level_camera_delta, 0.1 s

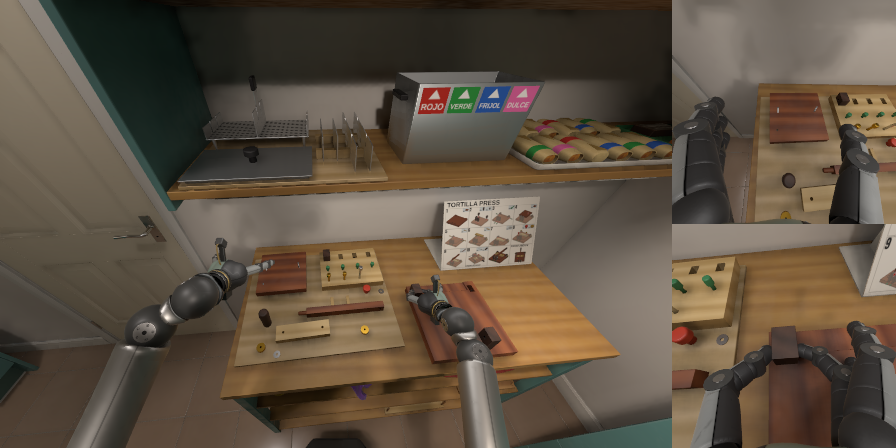R 302 726 454, -7 63 78, 100 0 9, 22, tips 0 -20 144, 23 77 145, 0 20 146, -23 81 144. L -269 522 422, -1 57 82, 100 0 1, 126, tips 0 76 145, 23 -74 147, 0 -74 147, -23 -74 147. Base. Head 0 41. Camera 798, 0 66 75, 100 0 0

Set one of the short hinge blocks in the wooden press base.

R500511499498500501486t500526487i500500500m500459477r500500500 L501501501500500500500 B500500500
